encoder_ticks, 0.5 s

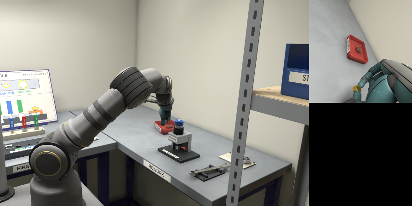R joints 38 45 74 91 -50 41 11, 561 161 99, 0 0 -100, 84 55 0, 4, tips 14 27 90, 15 48 92, 5 38 53. Torso joints 527. Base. Camera -156 -685 466, 60 77 -24, 80 -60 4
2483,2555,2885,3084,1476,2516,2172,4,14,27,90,15,48,92,5,38,53,527,0,0,2048

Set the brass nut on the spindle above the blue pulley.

2524,2688,3054,2886,1567,2772,1765,0,15,32,88,16,44,90,5,38,52,527,0,0,2048
